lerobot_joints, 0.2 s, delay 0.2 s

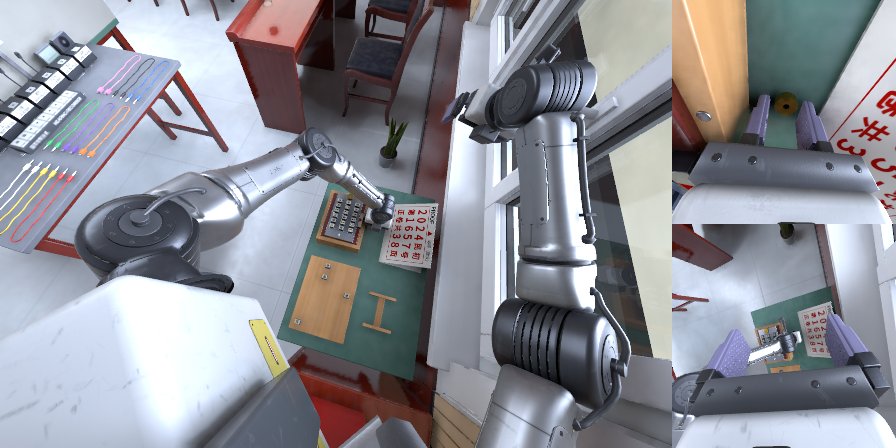R joints 79 -12 -59 57 56 -77 28, 633 206 517, 35 45 -82, 57 -80 -19, 94. L joints 60 28 -115 64 78 -45 -92, 508 243 19, 0 0 -100, 66 -75 0, 35. Torso joints 511. Base. Head 57 68. Camera 191 48 875, 20 31 -93, 84 -54 0
{"right_j1.pos": 79.2, "right_j2.pos": -12.3, "right_j3.pos": -58.6, "right_j4.pos": 56.8, "right_j5.pos": 56.3, "right_j6.pos": -76.6, "right_j7.pos": 27.8, "right_grip.pos": 100, "left_j1.pos": 60.2, "left_j2.pos": 28.2, "left_j3.pos": -114.7, "left_j4.pos": 64.2, "left_j5.pos": 78.5, "left_j6.pos": -44.9, "left_j7.pos": -91.6, "left_grip.pos": 37, "t1.pos": 511.1, "forward.pos": 0.0, "left.pos": 0.0, "turn_left.pos": 0.0, "pan.pos": 57.2, "tilt.pos": 68.1}

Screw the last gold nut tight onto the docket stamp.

{"right_j1.pos": 79.2, "right_j2.pos": -12.3, "right_j3.pos": -58.6, "right_j4.pos": 56.8, "right_j5.pos": 56.3, "right_j6.pos": -76.6, "right_j7.pos": 27.8, "right_grip.pos": 100, "left_j1.pos": 60.2, "left_j2.pos": 28.2, "left_j3.pos": -114.7, "left_j4.pos": 64.2, "left_j5.pos": 78.4, "left_j6.pos": -44.9, "left_j7.pos": -91.5, "left_grip.pos": 11, "t1.pos": 511.0, "forward.pos": -0.1, "left.pos": -0.1, "turn_left.pos": 0.0, "pan.pos": 57.2, "tilt.pos": 68.1}
